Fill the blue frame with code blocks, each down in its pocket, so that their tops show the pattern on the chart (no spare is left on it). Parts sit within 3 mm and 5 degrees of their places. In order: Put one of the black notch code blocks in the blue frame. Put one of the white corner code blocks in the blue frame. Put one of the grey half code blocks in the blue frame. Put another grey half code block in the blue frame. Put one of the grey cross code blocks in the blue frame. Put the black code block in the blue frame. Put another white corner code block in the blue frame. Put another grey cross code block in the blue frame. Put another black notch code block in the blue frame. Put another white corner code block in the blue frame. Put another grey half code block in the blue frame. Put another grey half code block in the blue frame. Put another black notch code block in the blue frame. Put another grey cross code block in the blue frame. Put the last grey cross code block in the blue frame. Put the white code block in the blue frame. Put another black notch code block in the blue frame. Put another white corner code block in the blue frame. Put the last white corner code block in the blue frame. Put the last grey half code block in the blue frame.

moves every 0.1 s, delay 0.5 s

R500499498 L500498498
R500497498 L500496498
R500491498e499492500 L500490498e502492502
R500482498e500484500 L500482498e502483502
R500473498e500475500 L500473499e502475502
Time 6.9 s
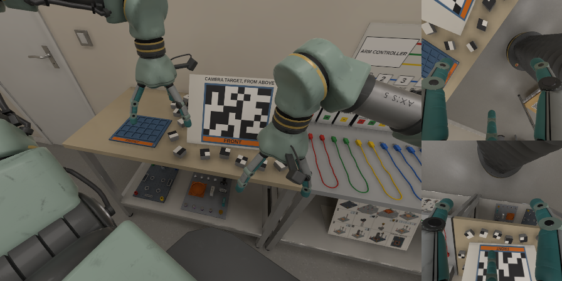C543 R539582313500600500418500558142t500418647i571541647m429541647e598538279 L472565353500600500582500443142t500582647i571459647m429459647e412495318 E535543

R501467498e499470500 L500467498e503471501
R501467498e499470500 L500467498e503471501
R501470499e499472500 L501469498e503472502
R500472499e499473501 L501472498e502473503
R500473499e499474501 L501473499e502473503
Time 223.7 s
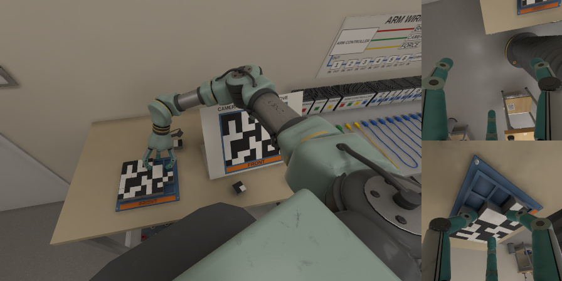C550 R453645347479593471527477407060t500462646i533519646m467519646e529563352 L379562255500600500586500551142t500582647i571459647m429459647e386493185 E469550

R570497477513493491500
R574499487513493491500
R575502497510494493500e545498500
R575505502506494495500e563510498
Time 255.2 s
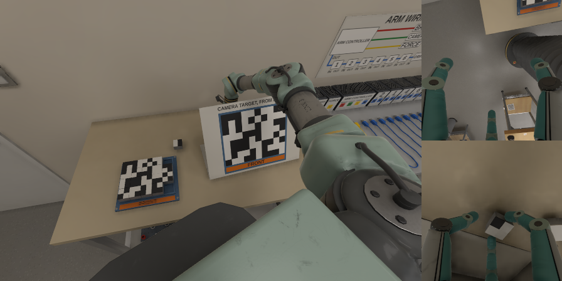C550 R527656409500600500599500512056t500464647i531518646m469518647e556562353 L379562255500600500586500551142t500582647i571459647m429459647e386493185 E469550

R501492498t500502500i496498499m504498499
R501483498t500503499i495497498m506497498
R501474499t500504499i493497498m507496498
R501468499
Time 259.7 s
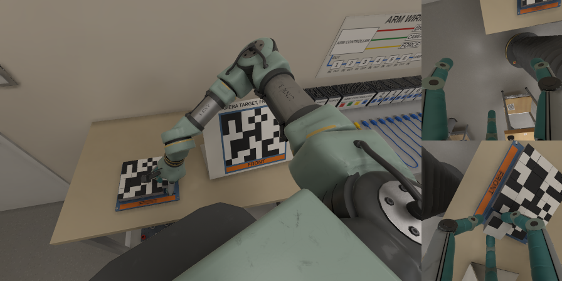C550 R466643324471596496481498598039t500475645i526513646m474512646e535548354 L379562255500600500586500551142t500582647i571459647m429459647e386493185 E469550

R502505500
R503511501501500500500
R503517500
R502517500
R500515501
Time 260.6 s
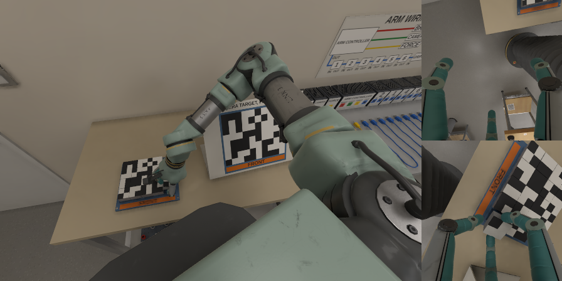C550 R466646324471596496481498598039t500475645i526513646m474512646e535551354 L379562255500600500586500551142t500582647i571459647m429459647e386493185 E469550

R502503499
R502503499
hold
R502500499t500498500i496500499m504500499
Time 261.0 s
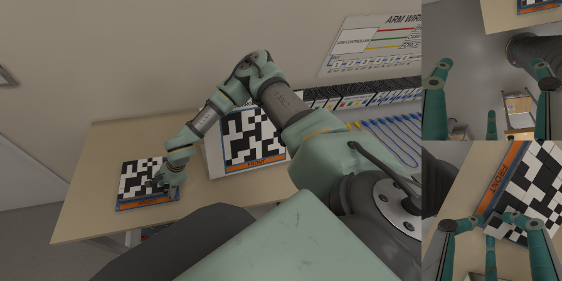C550 R466651324471596497481498598039t500475645i526513646m474512646e534555354 L379562255500600500586500551142t500582647i571459647m429459647e386493185 E469550

Rt500495501i500502500m500503500
Rt500488501i507506500m494506500
Rt500489501m493507500
Ri506505500
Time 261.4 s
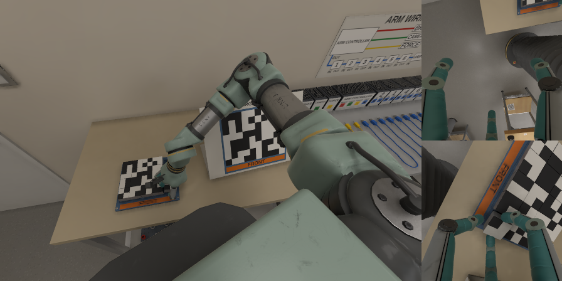C550 R466652324471596497481498598039t500475645i526513646m474512646e534556354 L379562255500600500586500551142t500582647i571459647m429459647e386493185 E469550

Ri503502500m497502500
R501499499i501500500
hold
hold
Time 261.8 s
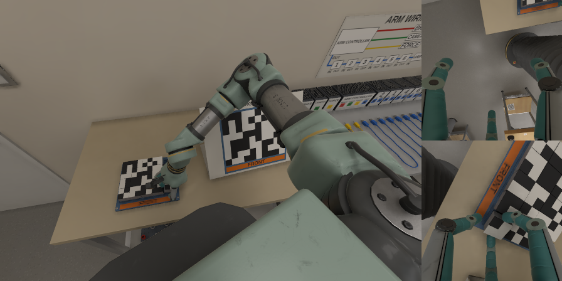C550 R466653324471596497481498598047t500469646i528515646m472515646e534557354 L379562255500600500586500551142t500582647i571459647m429459647e386493185 E469550

hold
hold
R502499500
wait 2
R502495500
R502490500
R502484499m501500500
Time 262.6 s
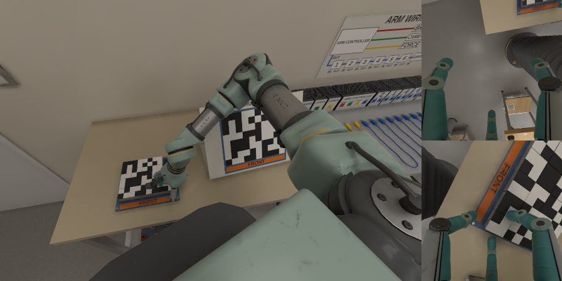C550 R466653324471596497481498598061t500462647i533519646m467519646e534557354 L379562255500600500586500551142t500582647i571459647m429459647e386493185 E469550

R501482500
R501482506500500499500
R501483515500500497500
R501485525501501495500
R501488534501501494500
R501491544501502493500
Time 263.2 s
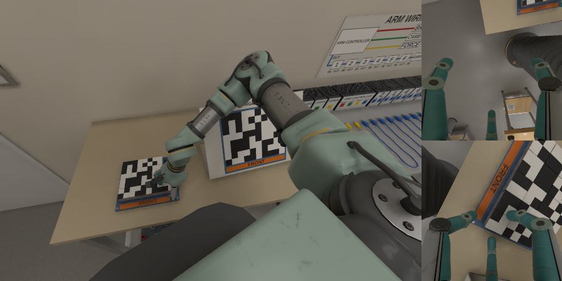C550 R466650324471596497481498598060t500462647i533519646m467519646e535555354 L379562255500600500586500551142t500582647i571459647m429459647e386493185 E469550

R501494552500502491500
R501497559501502490500
R500500562501502489500
R500502561501502490500
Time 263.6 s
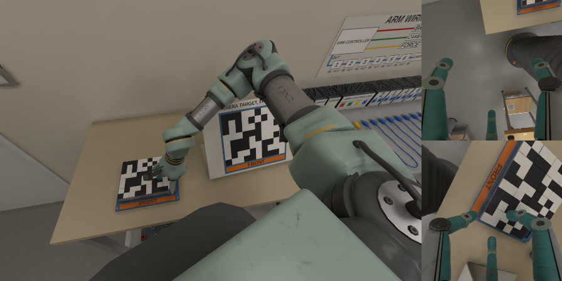C550 R466645329474596497481498598060t500462647i533519646m467519646e535549354 L379562255500600500586500551142t500582647i571459647m429459647e386493185 E469550

R501504557501502490500
R501506549501501492500
R501506541501501493500
R501505532e485520496
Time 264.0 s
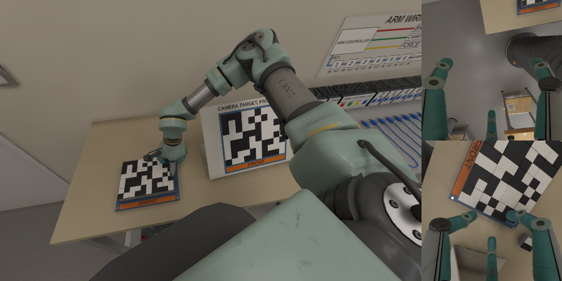C550 R467643346484599498483499599060t500462647i533519646m467519646e533544354 L379562255500600500586500551142t500582647i571459647m429459647e386493185 E469550

R502504524501501497500e489517496
R502503517e493514497
R502502511
hold
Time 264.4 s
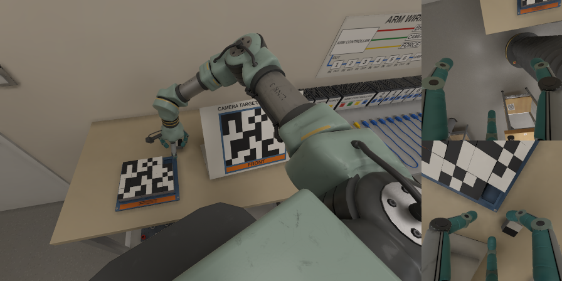C550 R467645366496600499486500599060t500462647i533519646m467519646e527546353 L379562255500600500586500551142t500582647i571459647m429459647e386493185 E469550

R501500502
hold
hold
hold
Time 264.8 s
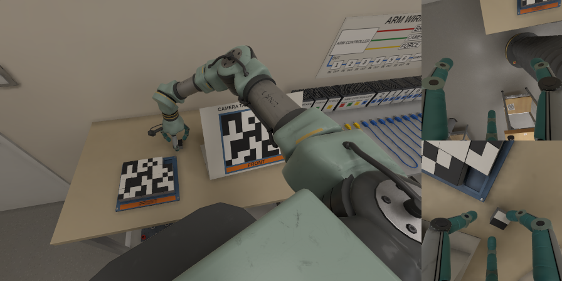C550 R467647376500600499487501599060t500462647i533519646m467519646e523552351 L379563255500600500586500551142t500582647i571459647m429459647e386493185 E469550

R502505499
R502511499
R501517499
R501517499t500502500i498499500m501499500
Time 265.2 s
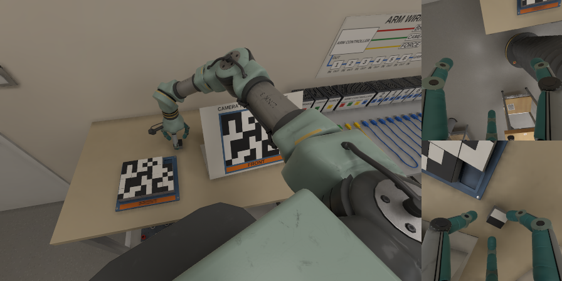C550 R467647378500600500487500599060t500462647i533519646m467519646e522553351 L379562255500600500586500551142t500582647i571459647m429459647e386493185 E469550

R501515499t500504499i496498499m504497499
R502511500t500503500i498499500m502498500
R502507499i499500500
R502503499t500503500i496498500m504498500
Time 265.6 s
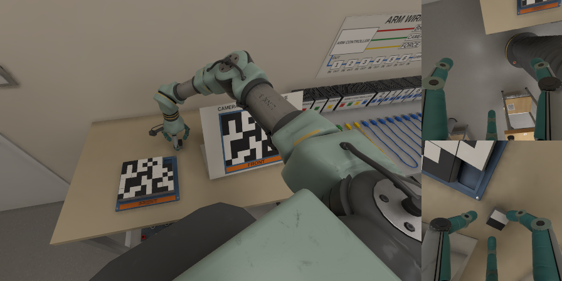C550 R467650378500600500487500599060t500462647i533519646m467519646e522554351 L379562255500600500586500551142t500582647i571459647m429459647e386493185 E469550

R501500500t500505500i497498500m504498500
Ri497498500
Rt500504501i497498501m503498501
R501498500t500503500m503498500
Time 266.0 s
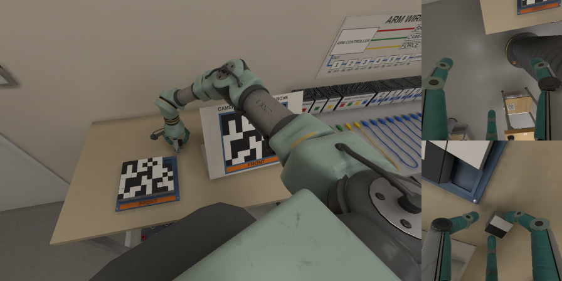C550 R467655378500600500487500599054t500465646i531517646m470517646e521559350 L379562255500600500586500551142t500582647i571459647m429459647e386493185 E469550

R501496500t500501500i500501500m501500500
R501493500t500503498i496498498m504498498
R502484500t500503499i495498498m505498498
R502474500t500504499i494497498m506497498
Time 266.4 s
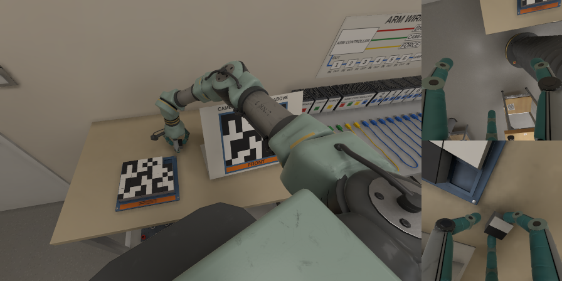C550 R467656378500600500487500599046t500470646i528516646m473516646e520560350 L379562255500600500586500551142t500582647i571459647m429459647e386493185 E469550

R502468500
R502468499
R502477498
hold
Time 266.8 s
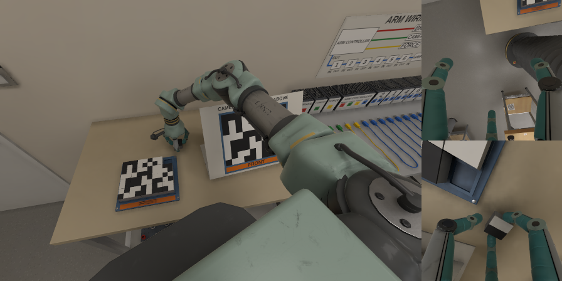C550 R467655378500600500487500599042t500473646i527515646m474514646e520559350 L379562255500600500586500551142t500582647i571459647m429459647e386493185 E469550

R502496499
hold
hold
hold
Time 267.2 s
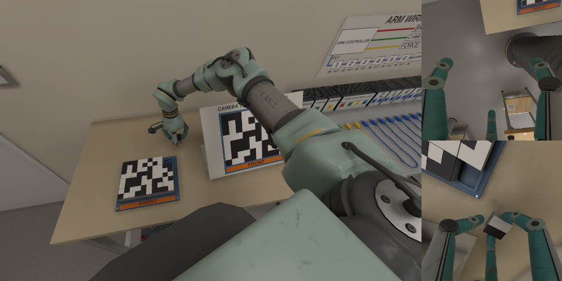C550 R467645379500600500487500599039t500476645i527514646m474513646e522552351 L379562255500600500586500551142t500582647i571459647m429459647e386493185 E469550

R501498499500505500500
R501498498500510500500
R500498497501517500500
R500498496501522500500
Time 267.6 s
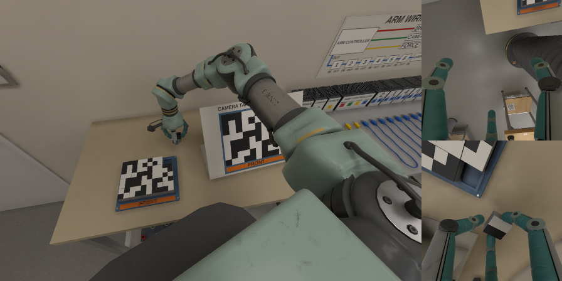C550 R467644378500600500487500599039t500476645i527514646m474513646e523550351 L379562255500600500586500551142t500582647i571459647m429459647e386493185 E469550

R500497495500528501500
R500497494500533501500
R501497494500538501500
R500498494500541500500
R500498494500543500500
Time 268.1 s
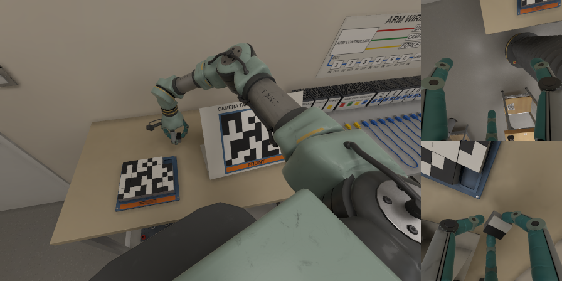C550 R467643378500600500497500600039t500476645i527514646m474513646e523550352 L379562255500600500586500551142t500582647i571459647m429459647e386493185 E469550

R500497493500544500500
R500497493500544500500
R500497493500544500500
R500498493500544500500
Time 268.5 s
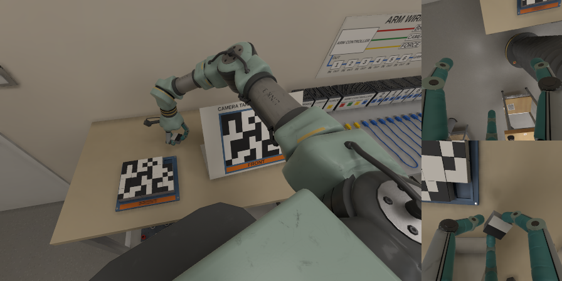C550 R466643377500600500534500594039t500476645i527514646m474513646e523550352 L379562255500600500586500551142t500582647i571459647m429459647e386493185 E469550

R500498493500544500500
R500498494500544500500
R500498494500544500500
R500498493500544500500
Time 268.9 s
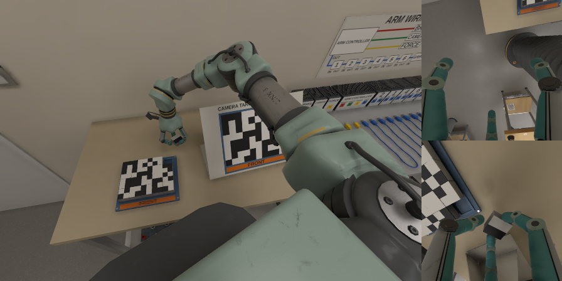C550 R466643375500600500576500565039t500476645i527514646m474513646e524549352 L379562255500600500586500551142t500582647i571459647m429459647e386493185 E469550

R500498493500544500500
R499498493500544500500
R499498493500544500500e495498499
R499499493500544500500e495498499
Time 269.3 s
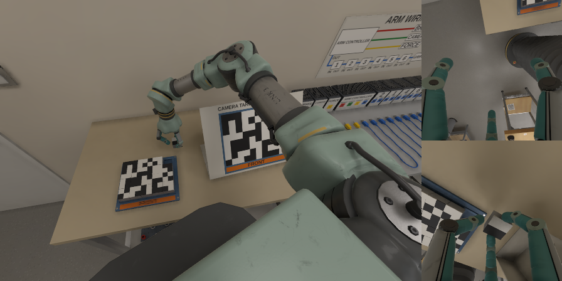C550 R465642373500600500598500517039t500476645i527514646m474513646e524549352 L379562255500600500586500551142t500582647i571459647m429459647e386493185 E469550

R500498494501544500500e497500499 Le499500504
R500498494501544500500e498502500
R500498494500544501500
R500499493500544501500
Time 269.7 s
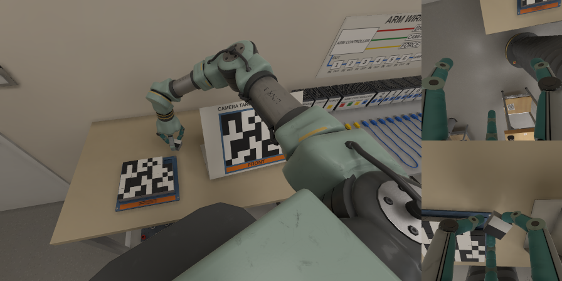C550 R464642371500600500594500465039t500476645i527514646m474513646e524549352 L379562255500600500586500551142t500582647i571459647m429459647e386493185 E469550

R499499493499544500500
R499499493497544499500
R499499494495544497500
R500499495493544496500
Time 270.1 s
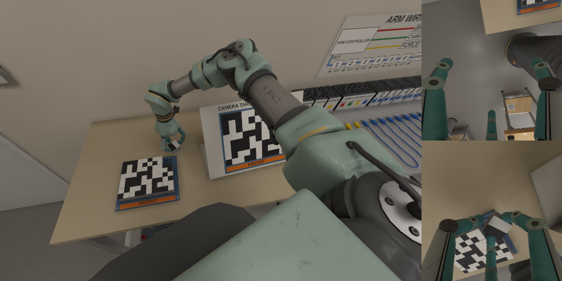C550 R464642368500600500563500422039t500476645i527514646m474513646e523548352 L379562255500600500586500551142t500582647i571459647m429459647e386493185 E469550

R499499494493544496500
R499500494493544495500
R499499494494543494500
R500499494493543492500
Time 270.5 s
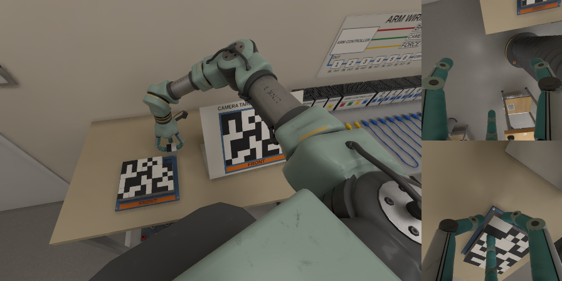C550 R463642366500600499515499401039t500476645i527514646m474513646e523548352 L379562255500600500586500551142t500582647i571459647m429459647e386493185 E469550

R500499494494542492500
R500500494494540491500
R500500495495537491500
R500500496496532492500
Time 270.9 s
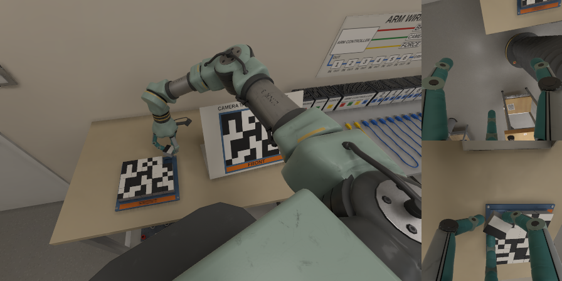C550 R462642364502600490462492408039t500476645i527513646m474513646e521551351 L379562255500600500586500551142t500582647i571459647m429459647e386493185 E469550

R500500496497527493500
R501499497498520494500
R501499497498515495500
R501499498498511497500
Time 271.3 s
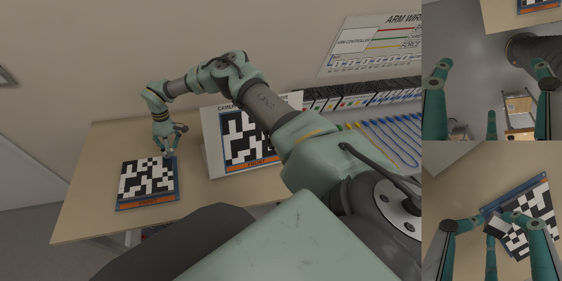C550 R462642362504598481421492439039t500476645i527513646m474513646e519554350 L379562255500600500586500551142t500582647i571459647m429459647e386493185 E469550

R501499498499507498500
R502498499500504499500
R502498499
R502498499500501500500
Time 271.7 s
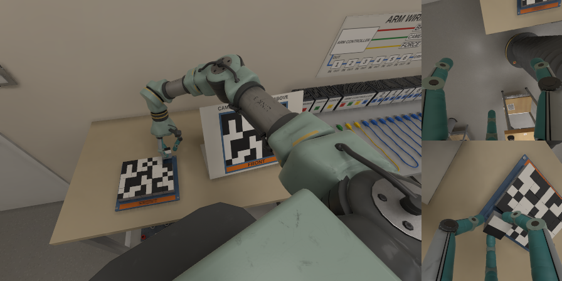C550 R461642361506597475405498470039t500476645i527513646m474513646e516556349 L379562255500600500586500551142t500582647i571459647m429459647e386493185 E469550

hold
hold
R502505499
R502511499
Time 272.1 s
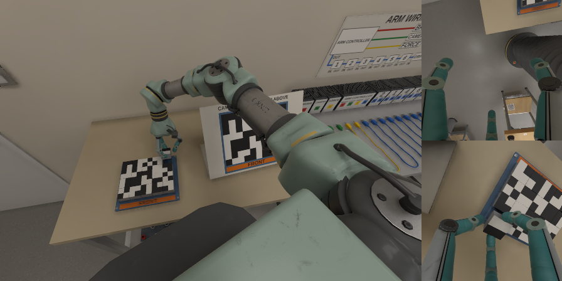C550 R461643360506596473402501480039t500476645i527513646m474513646e515556349 L379562255500600500586500551142t500582647i571459647m429459647e386493185 E469550

R502516499
R501516498
R500514498
R500511497
R500508497
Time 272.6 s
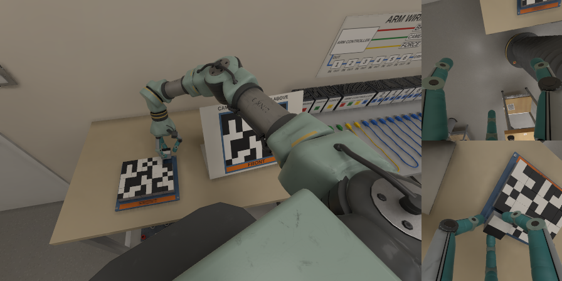C550 R461643360506596472402501481039t500476645i527513646m474513646e516556349 L379562255500600500586500551142t500582647i571459647m429459647e386493185 E469550

R501504498
R502503499
R502502500
R502502500
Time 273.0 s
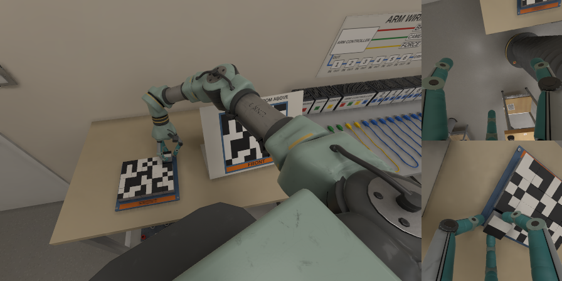C550 R461649360506596472402501481039t500476645i527513646m474513646e514561347 L379562255500600500586500551142t500582647i571459647m429459647e386493185 E469550

R502501500
Rt500498500i496500499m503500499
R503499499t500494501i499502500m500502500
Rt500487502i505505501m493506501
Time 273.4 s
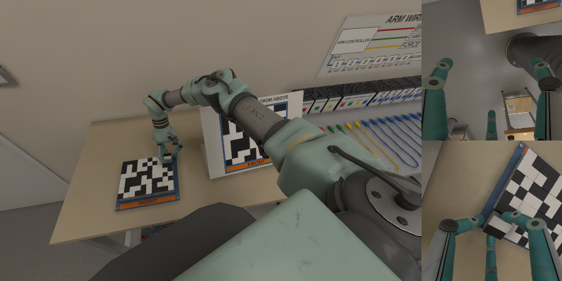C550 R460651360506596472402501481039t500476645i527513646m474513646e513563347 L379562255500600500586500551142t500582647i571459647m429459647e386493185 E469550

R503498500t500488501i506506501m493506501
Ri507505500m493505500
Ri505504500m497502500
R502499499i502501500
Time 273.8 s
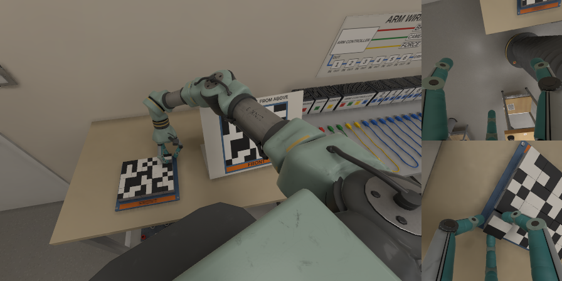C550 R460652360506596472402501481039t500476645i527513646m474513646e513564347 L379562255500600500586500551142t500582647i571459647m429459647e386493185 E469550

Ri499499500
hold
hold
R502494499
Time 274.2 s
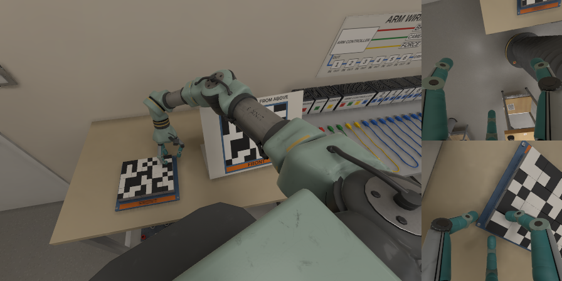C550 R461652360506596472402501481058t500463647i532519647m468518647e513563347 L379562255500600500586500551142t500582647i571459647m429459647e386493185 E469550

R502489499
R502484499
R501481498501500500500t500496500i504502500m497502500
R496475497503500501500t500490500i509505500m492505500
R488469494506500502500i508505500
R478461490509500503500
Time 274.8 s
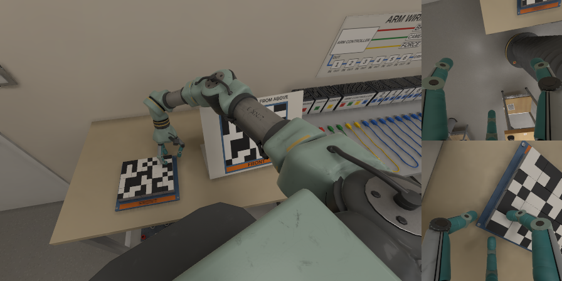C550 R461652360506596472402501481060t500462647i533519647m467519647e513563347 L379562255500600500586500551142t500582647i571459647m429459647e386493185 E469550

R471456487513500503500
R467456485515499503500
R467461485515499503500
R473470488512500503500
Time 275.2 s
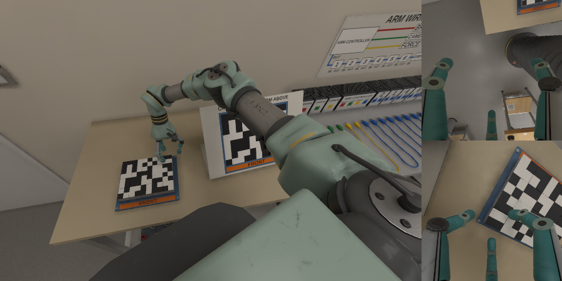C550 R460645360506597474402501481072t500456647i538522647m462522647e515559348 L379562255500600500586500551142t500582647i571459647m429459647e386493185 E469550

R481478491508500503500
R490487495505500502500
R496493498
hold
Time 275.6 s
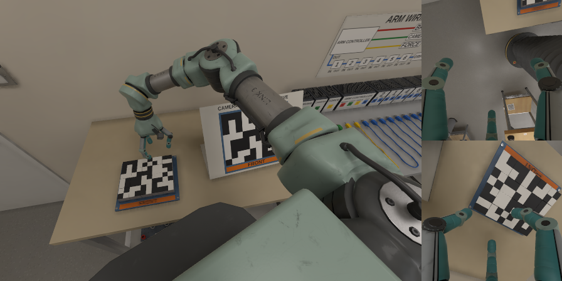C550 R449631356503599490402501481079t500452647i541524647m459524647e513547348 L379562255500600500586500551142t500582647i571459647m429459647e386493185 E469550

R501498499
hold
hold
hold
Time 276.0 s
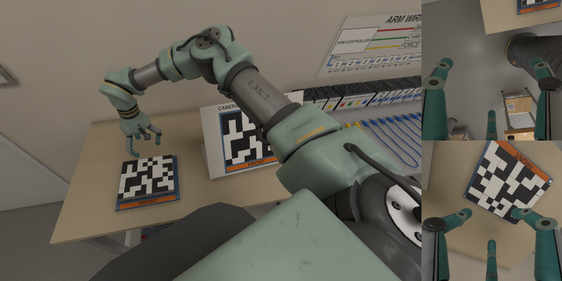C550 R442624354500600500402500481079t500452647i541524646m459524647e508539346 L379562255500600500586500551142t500582647i571459647m429459647e387493185 E469550

hold
hold
hold
hold
hold
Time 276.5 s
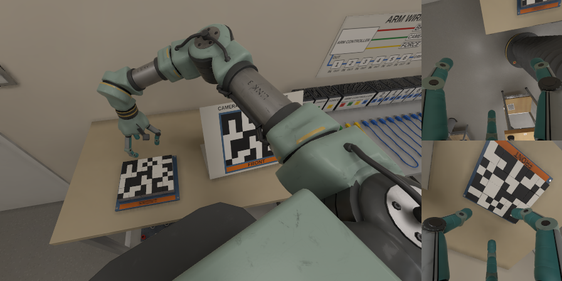C550 R442624354500600500402500481079t500452647i541524646m459524647e508539345 L379562255500600500586500551142t500582647i571459647m429459647e386493185 E469550

hold
hold
hold
hold
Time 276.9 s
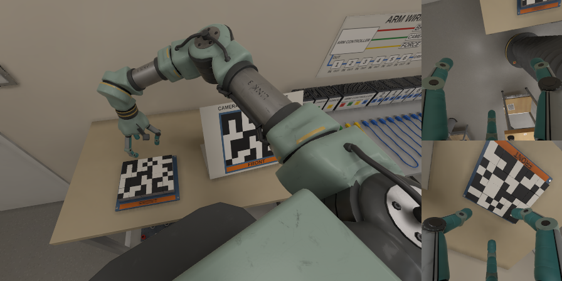C550 R442624354500600500402500481079t500452647i541524646m459524647e508539345 L379562255500600500586500551142t500582647i571459647m429459647e386493185 E469550

hold
hold
hold
hold
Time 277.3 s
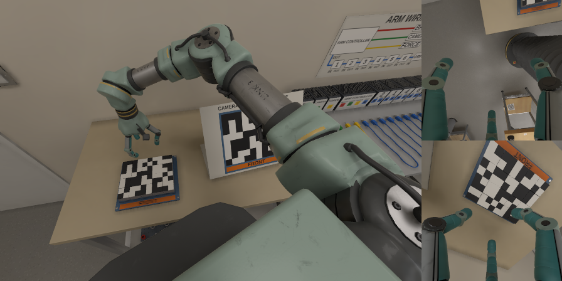C550 R442624354500600500402500481079t500452647i541524646m459524647e508539345 L379562255500600500586500551142t500582647i571459647m429459647e386493185 E469550

done
